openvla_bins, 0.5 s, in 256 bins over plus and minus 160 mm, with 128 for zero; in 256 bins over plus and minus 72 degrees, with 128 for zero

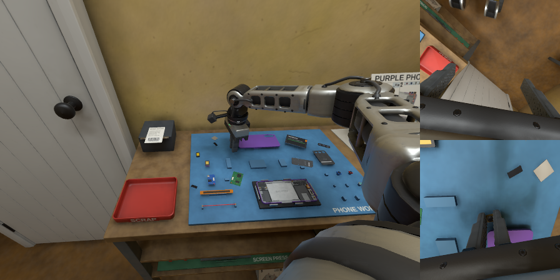R 90 27 679, 0 77 64, -26 -62 74, 12. L -272 105 141, 0 77 64, -82 37 -44, 110. Base. Head -35 39. Camera 476, 0 -77 -64

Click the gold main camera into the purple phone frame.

139 117 108 128 135 134 22 128 128 128 128 128 128 255 128 128 128 128 128
